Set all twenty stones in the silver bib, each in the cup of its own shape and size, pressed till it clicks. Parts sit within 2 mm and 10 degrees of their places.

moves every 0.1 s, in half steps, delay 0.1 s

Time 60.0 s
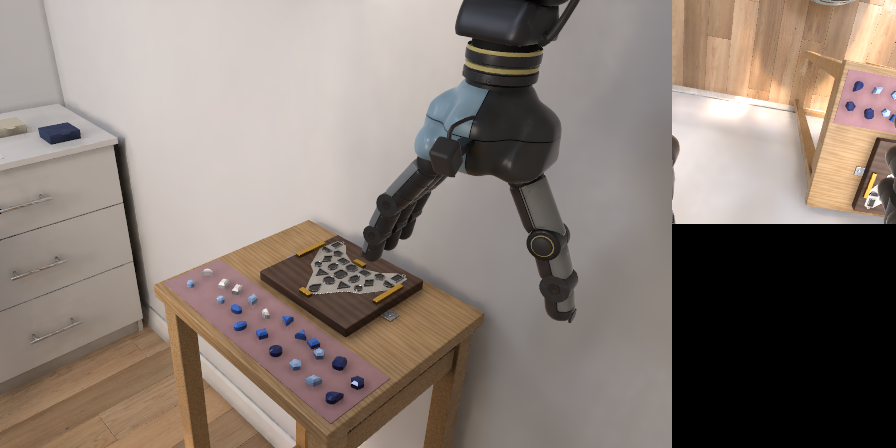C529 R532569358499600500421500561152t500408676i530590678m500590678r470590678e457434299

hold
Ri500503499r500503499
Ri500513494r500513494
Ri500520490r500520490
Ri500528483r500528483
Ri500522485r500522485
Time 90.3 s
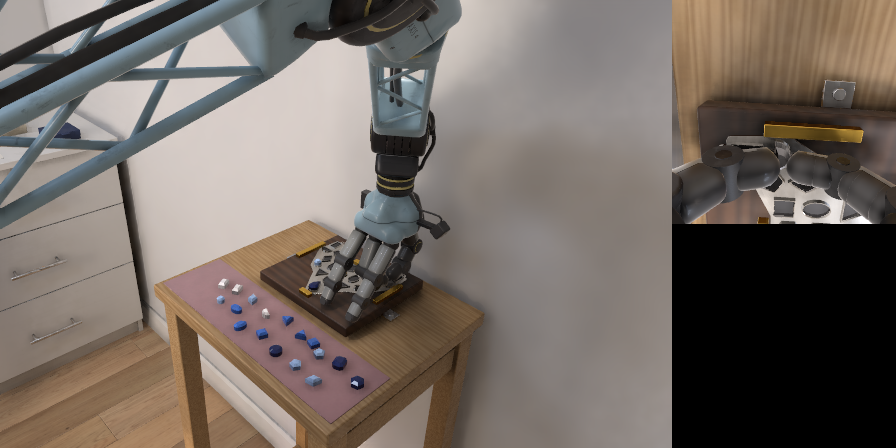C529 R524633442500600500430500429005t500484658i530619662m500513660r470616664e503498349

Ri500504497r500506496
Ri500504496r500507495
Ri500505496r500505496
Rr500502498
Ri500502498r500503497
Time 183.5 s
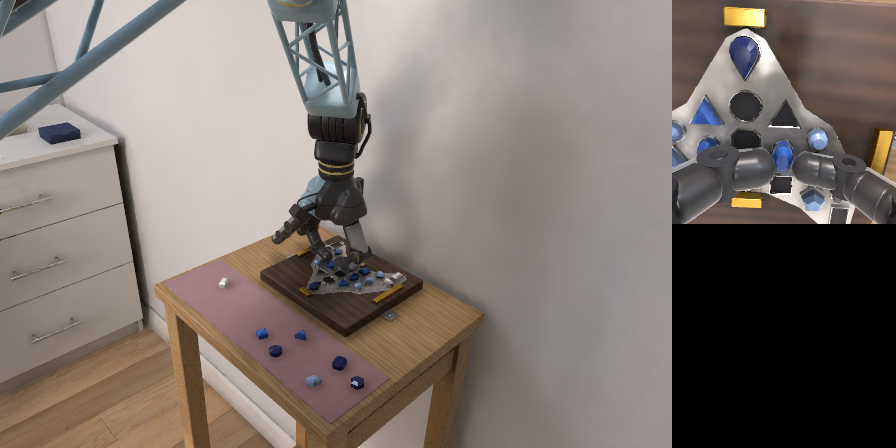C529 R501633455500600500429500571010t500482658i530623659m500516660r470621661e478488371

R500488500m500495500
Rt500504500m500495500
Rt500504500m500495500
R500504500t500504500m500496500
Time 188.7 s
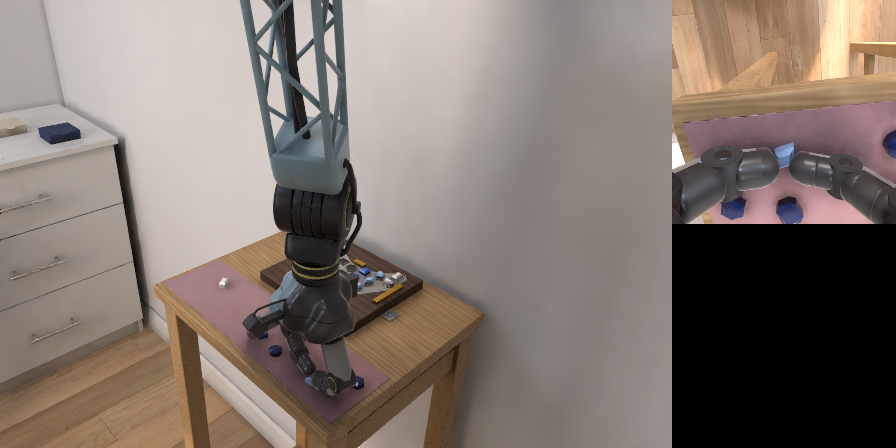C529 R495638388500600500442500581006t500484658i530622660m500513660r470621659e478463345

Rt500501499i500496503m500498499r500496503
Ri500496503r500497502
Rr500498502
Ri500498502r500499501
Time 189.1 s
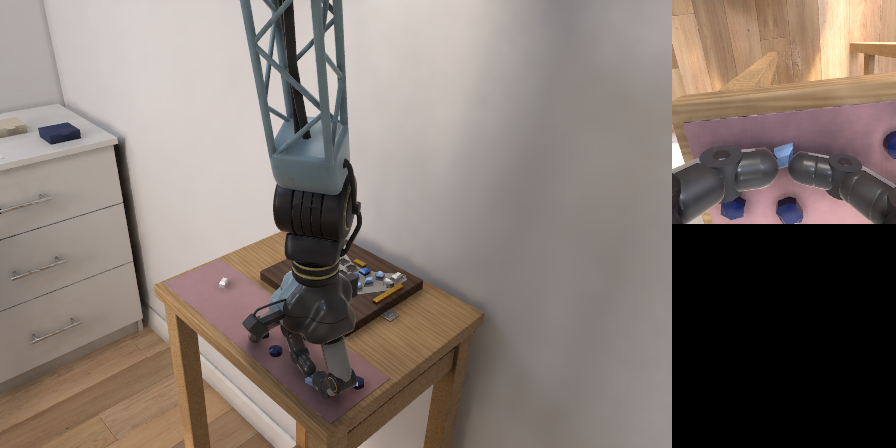C529 R495638388500600500442500581006t500484658i530617663m500513660r470616663e478463345

hold
R502494501
R502484501
R501470516500496500500
R499458534500490500500
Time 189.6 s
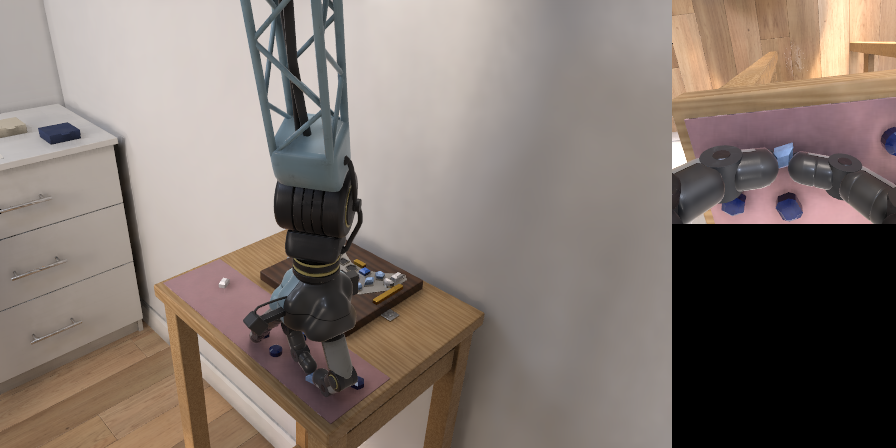C529 R495637388500600500442500581006t500484658i530616664m500513660r470615664e477462344

R503462570500480500500
R505476599500470500500
R506492622499464502500
R506498632500462500500
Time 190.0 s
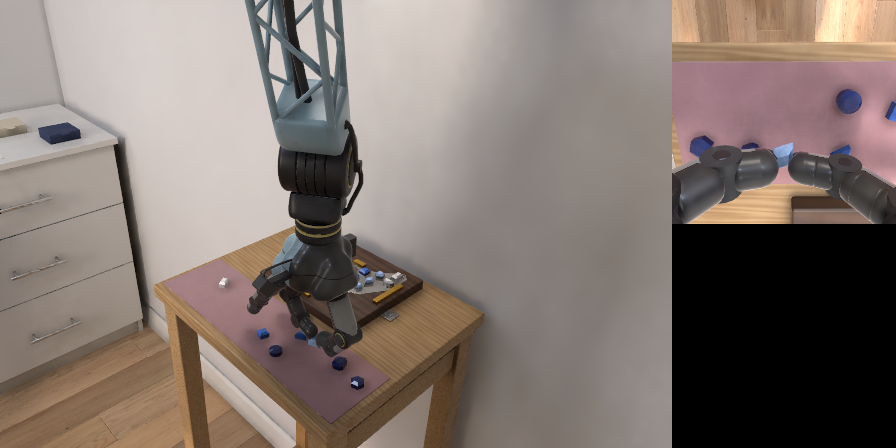C529 R495630402500600500431500572006t500484658i530616664m500513660r470616664e477462344

R504500634500462500500
R503500632501462498500
R506500632501462498500
R506500632501462498500
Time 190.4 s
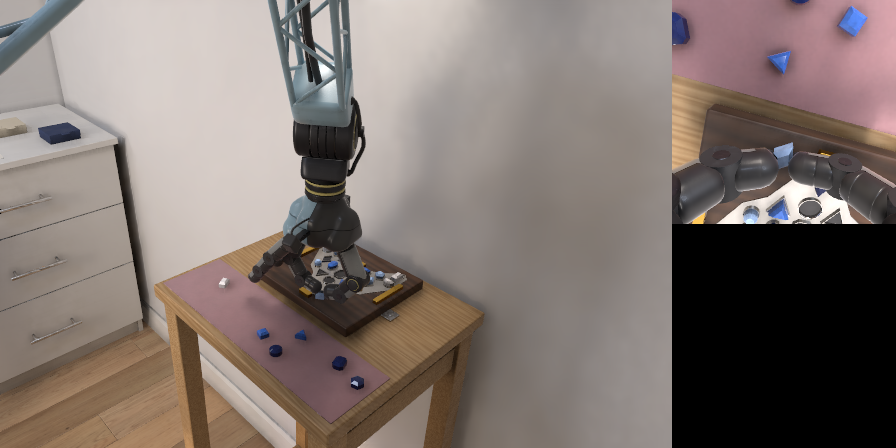C529 R497629430500600499413500550006t500484658i530616664m500513660r470616664e481474355

R506502622501464498500
R504504608503468500500
R502504577503478500500
R500504543501488498500
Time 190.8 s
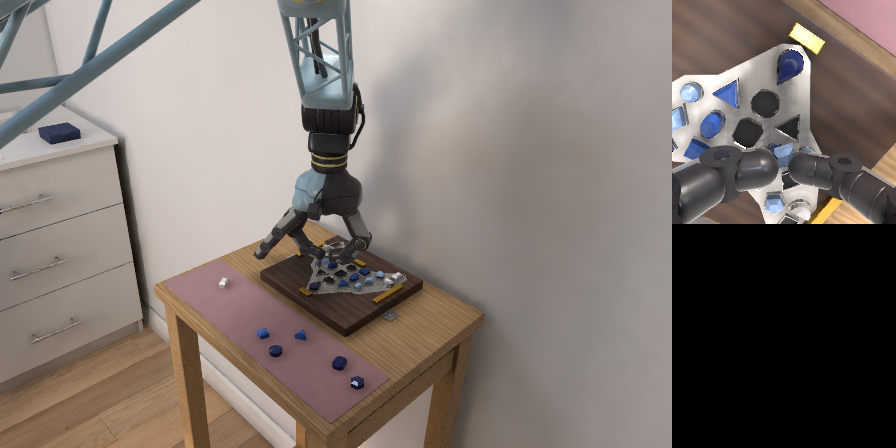C529 R498630456499600499403500525006t500484658i530616664m500513660r470616664e483489367

R501504516
hold
R501500498503500500500
hold
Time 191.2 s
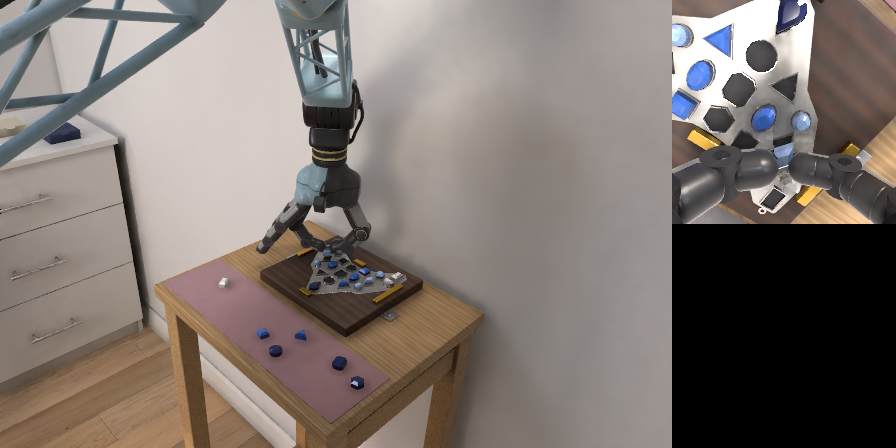C529 R498631462500600499402500520006t500484658i530616664m500513660r470616664e482493370

hold
R499502502500498500500
R500506500500496500500
R500508500500496500500
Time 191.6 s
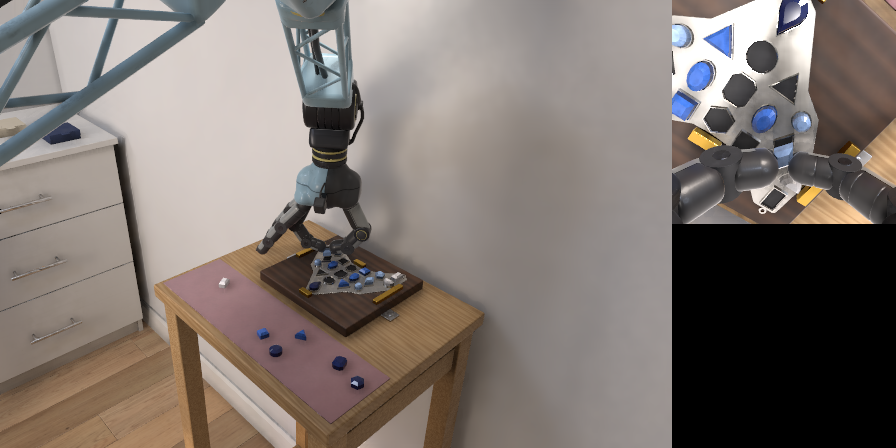C529 R498631462500600500402500519006t500484658i530616664m500513660r470616664e483493370

R500510500
R500510500
R500508500t500501500
R500504500m500499500
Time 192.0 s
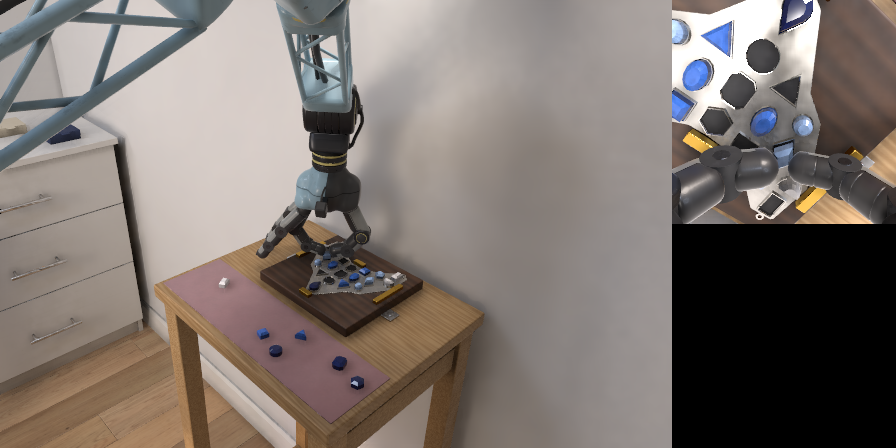C529 R498633462500600500402500517006t500484658i530616664m500513660r470616664e483494371

Rt500499500m500501500
hold
hold
Rt500499500i500503497m500502500r500503498
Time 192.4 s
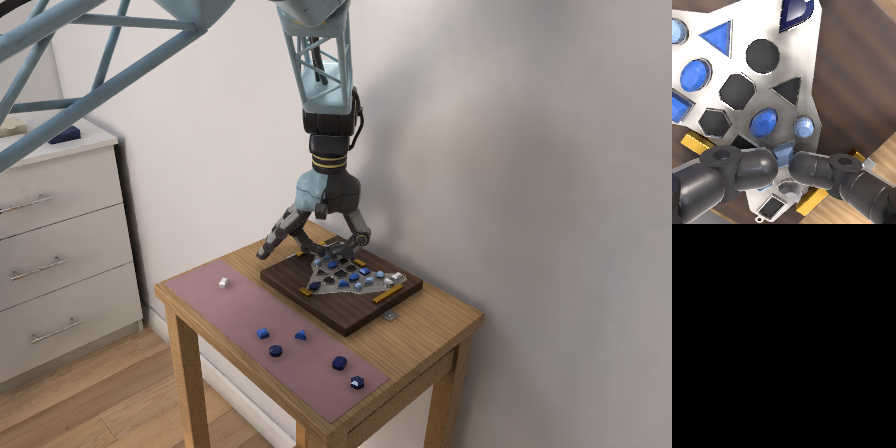C529 R498633462500600500402500517007t500483658i530616664m500514660r470616664e483494371

Rt500499500i500506495r500506495
Ri500507494r500507494
Ri500506495r500506495
hold
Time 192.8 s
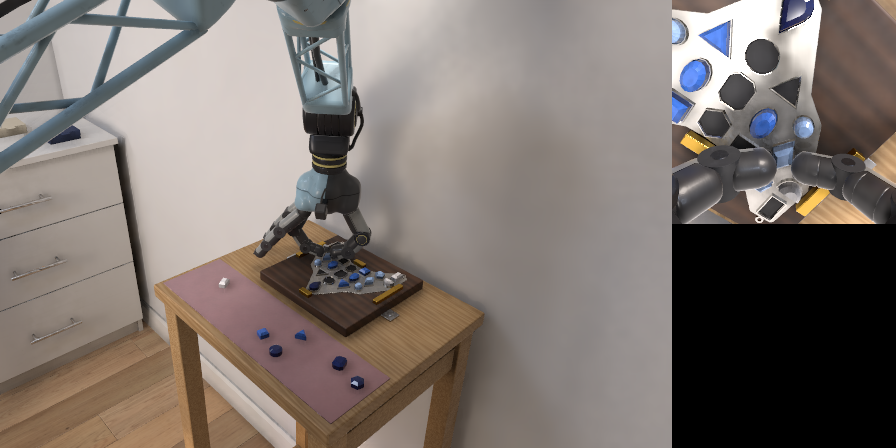C529 R498633462500600500402500517010t500482658i530621660m500515660r470621659e483494371

Ri500502498
hold
R500498500i500501499
R500496500t500501500m500499500
R500492500t500504500m500496500
R498488499t500505500m500495500
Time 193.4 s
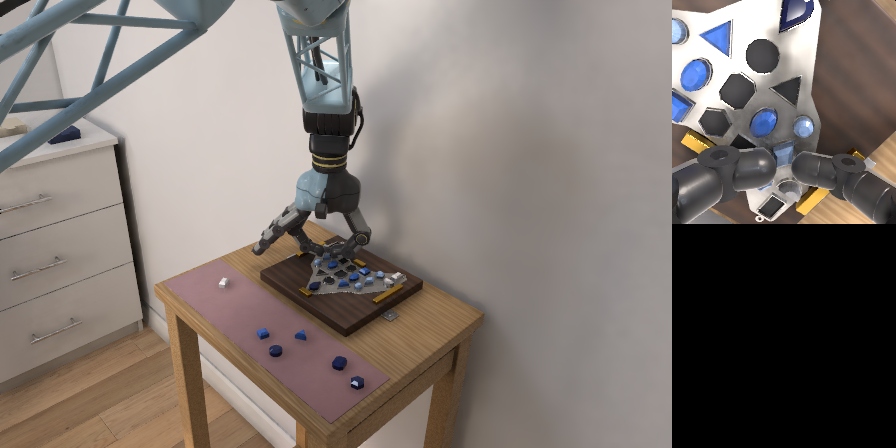C529 R498633462500600500402500517010t500482658i530624657m500515660r470624657e483494371

Rm500495500
R500496500t500504500m500495500
R502504501t500504500m500495500
R500508500t500504500
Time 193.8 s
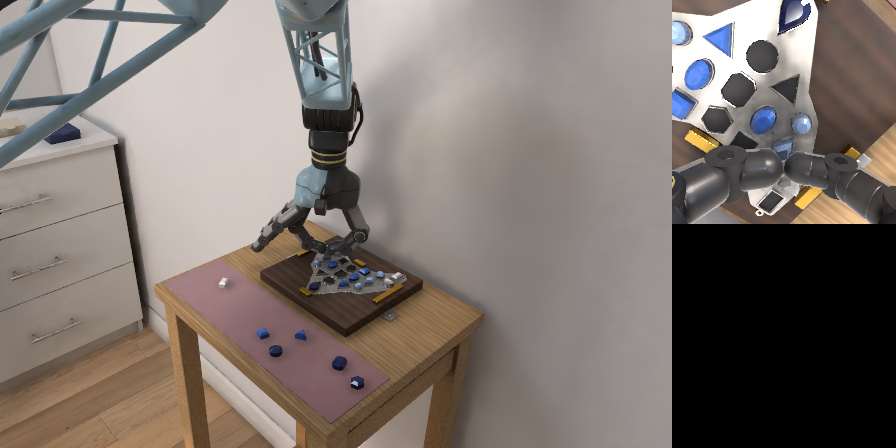C529 R498631462500600500402500517000t500488658i530624657m500509660r470624657e483493370

R500514500t500501499i500499502m500497498r500499501
R501522498i500496504r500496503
R501528498i500493506m500497499r500495504
R500532497i500496503r500495504
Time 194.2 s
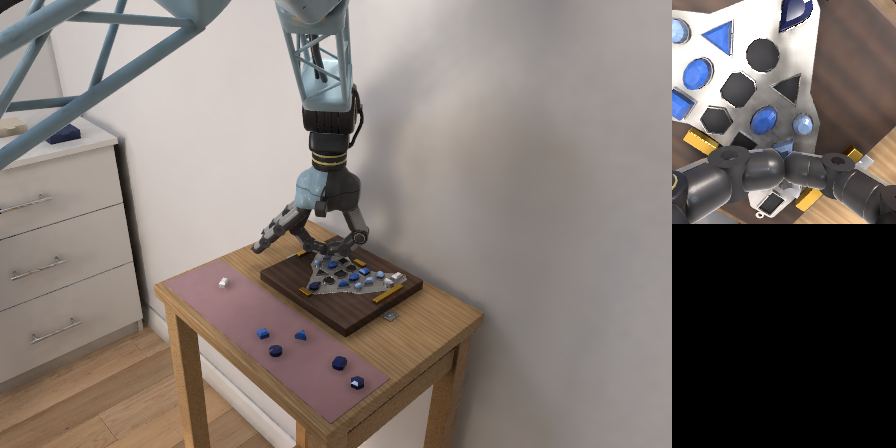C529 R498632462500600500402500517000t500489657i530624658m500509659r470623658e483494371

R500530500r500496503
Ri500503497r500496503
hold
hold
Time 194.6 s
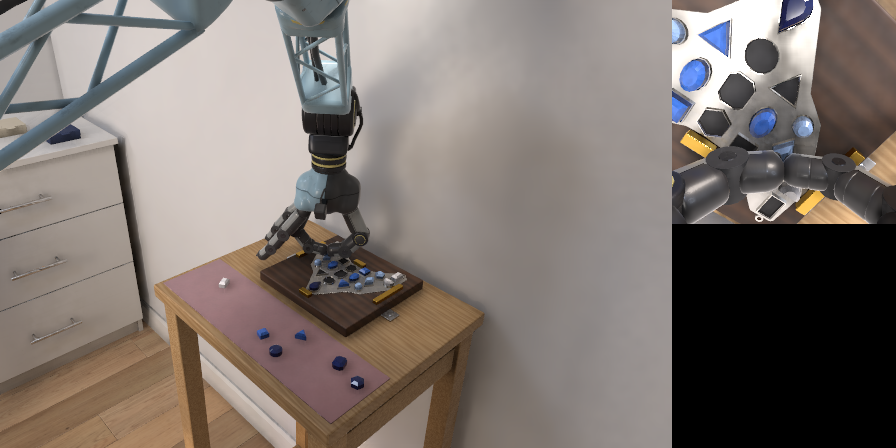C529 R498633462500600500402500518000t500488655i530614666m500508657r470616664e483495371

R501520498
R500512497i500505496
R498500493499498502500t500498503m500500503r500502499
R494488485500496500500t500494502m500506502r500506496
R483488462500488500500t500492502i500505496m500510502r500508494
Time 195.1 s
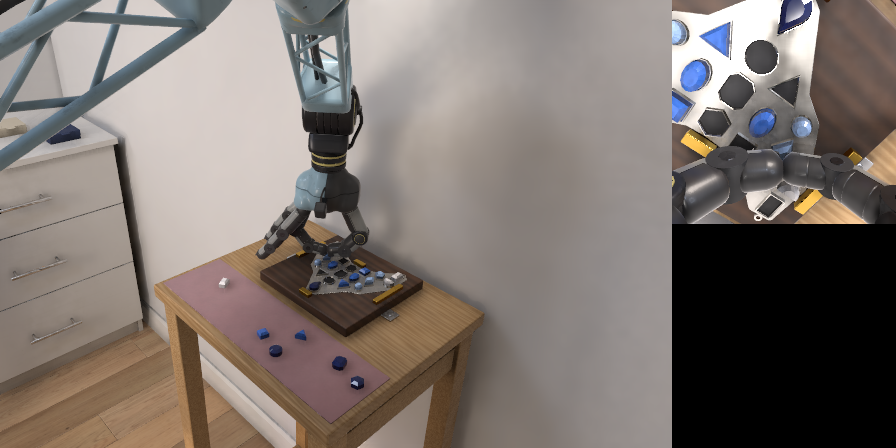C529 R497632461500600500401500516000t500486657i530616665m500509660r470619662e483493370

R470490440500478500500t500493501i500505496m500509501r500506495
R460496420500470500500i500505496
R455498406500466500500i500505496
R452498401499464502500i500505495e507450448
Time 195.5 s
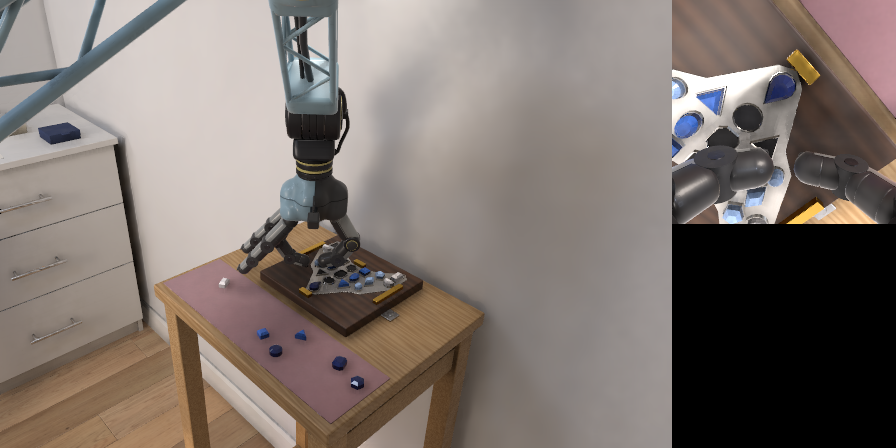C529 R491631448501600500400501499014t500480658i530620661m500518661r470624657e483485364

R450500400499464502500e506456449
R452502401499464502500i500504496e501458453
R451502403499466502500i500503497e497460458
R456508412497470500500i500503497e497470468
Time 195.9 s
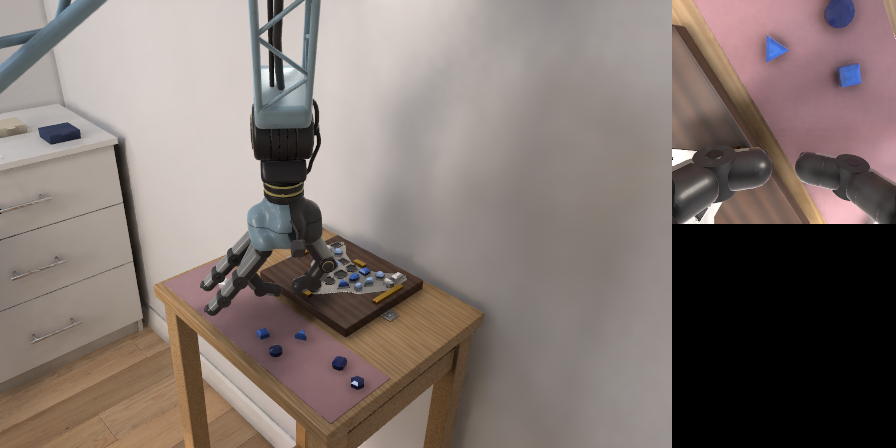C529 R480631426501600501404501473015t500480658i530620661m500518661r470625657e483474353

R464518425497474500500e497482480
R476520452499482502500i500503497e500494493
R486514475499490502500i500503497
R496508489i500503497
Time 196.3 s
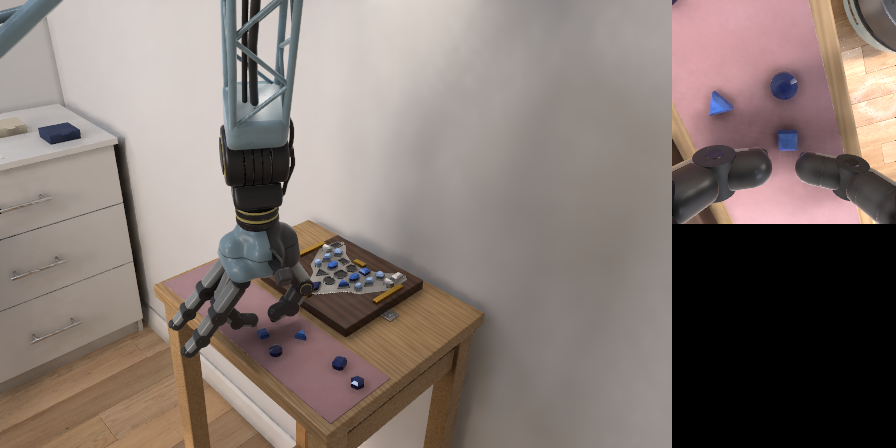C529 R474634413500600501410501457015t500479658i530619662m500518661r470625657e481469348

Ri500506494
hold
hold
R500506500500494500500
R500512503500488500500
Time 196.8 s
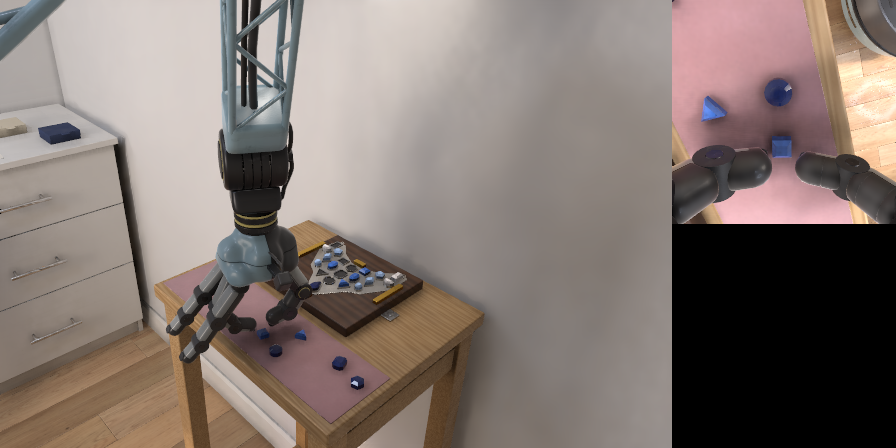C529 R473635412500600500410500456015t500479658i530618662m500518661r470625657e482469349

R502514501
R500514500500496500500t500502500m500498500
R498512499t500502499i500505495m500497498r500499500
R500508500i500503497r500497502
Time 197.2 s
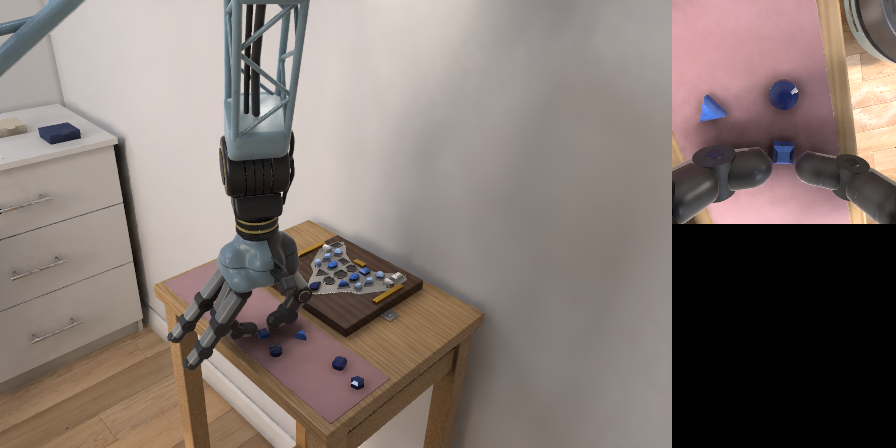C529 R473637412500600500413500451015t500480658i530619662m500518661r470625657e483471350

Rt500500499i500506495m500499500r500501499
Rt500501500i500505496m500499500r500499501
Ri500507494m500500501r500502499
Rt500504501m500496501
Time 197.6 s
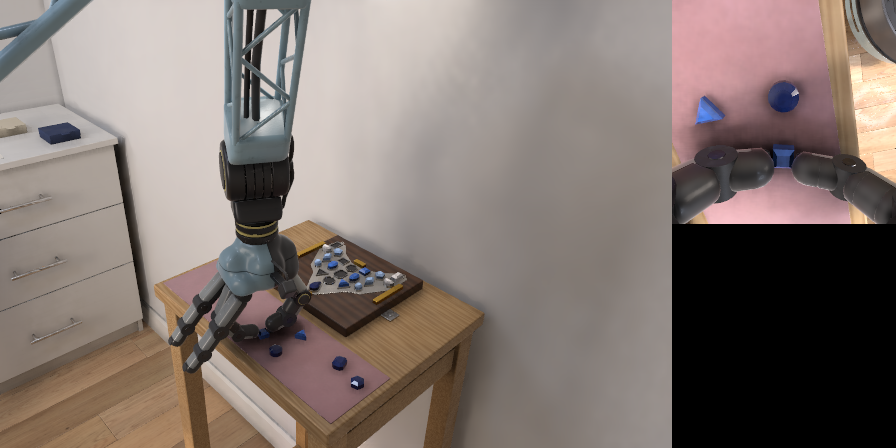C529 R473639412500600500413500451011t500481657i530621660m500516660r470624657e483472350

Rt500505500i500502498m500496500
Rm500495500
Rt500501499i500499500m500498498r500499501
Rt500500499i500497503r500497502
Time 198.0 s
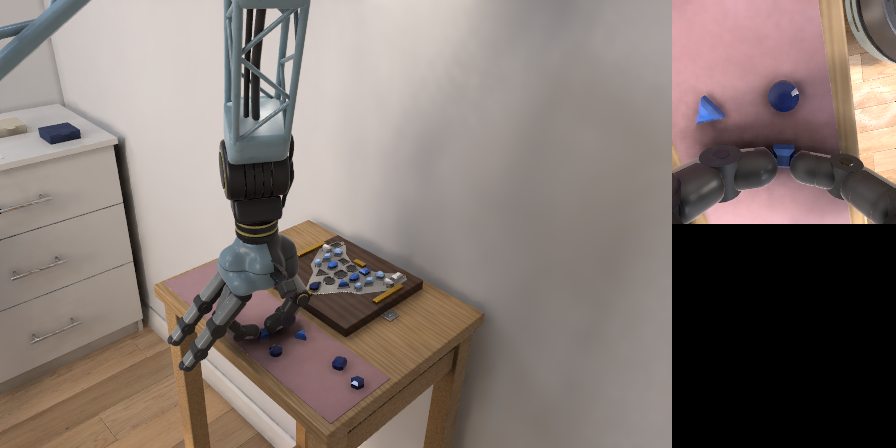C529 R473638412500600500413500451008t500483658i530624657m500514661r470625657e483472350

Ri500494505r500496503
Ri500494505m500498499r500496503
Ri500497502r500495504
hold
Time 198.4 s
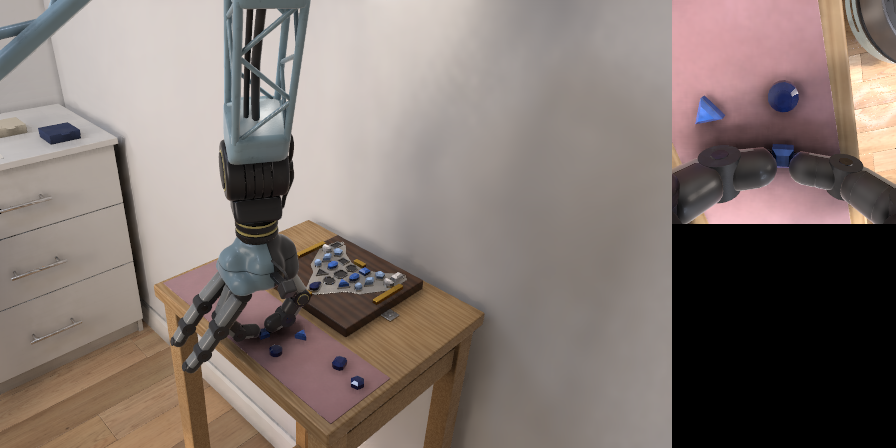C529 R473638412500600500413500451008t500483658i530615665m500514660r470620660e483472350

hold
R500490500i500505496r500498502
R502480504500504500500
R513466520500516500500
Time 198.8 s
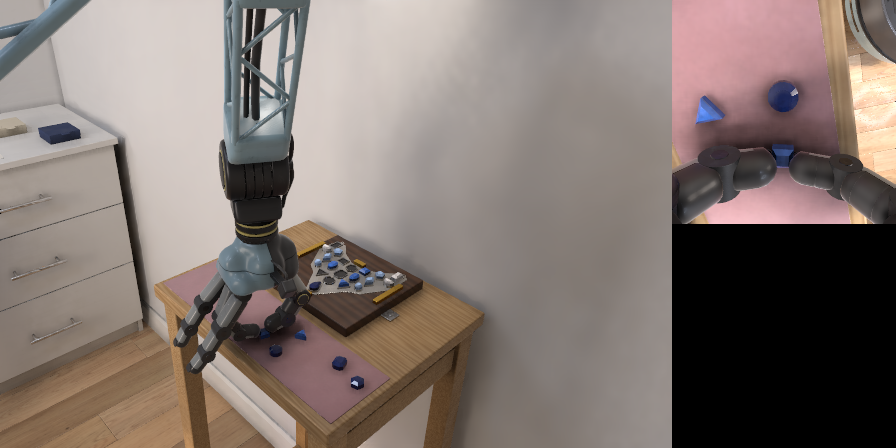C529 R473638412500600500413500451008t500483658i530614666m500514660r470617663e483471350

R529458542500532500500
R549466575500556500500
R566480602500578500500
R577494621500590500500
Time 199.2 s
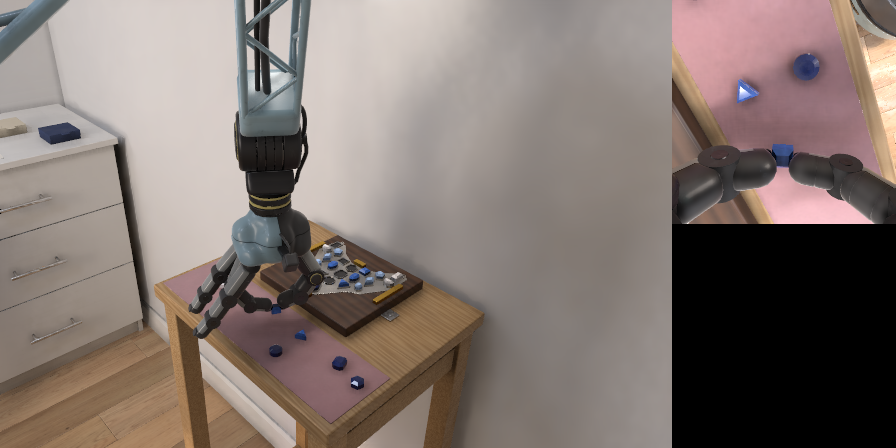C529 R479630421500600500404500473008t500482658i530616664m500514660r470616664e482470350

R583498623500594500500
R582498620500592500500
R576500612501586498500
R558504586502566497500
